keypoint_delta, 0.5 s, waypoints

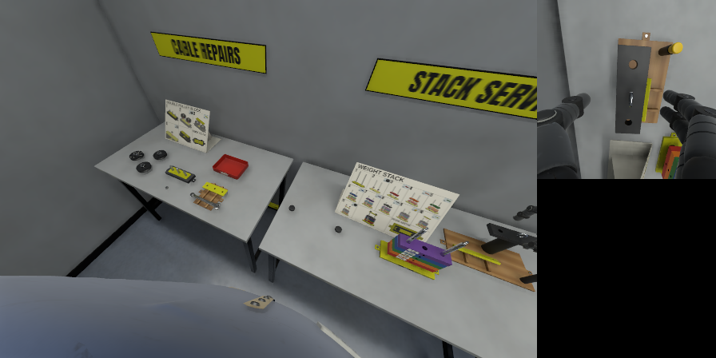R 1045 695 320, 0 100 -1, -44 -1 -90, 120, tips 0 -72 177, 15 70 178, -15 70 178. Base. Camera 883, -1 75 66, 100 1 0

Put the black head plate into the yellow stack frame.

R501528501497501495501500503t500500500i500500500m500500500 B500501500
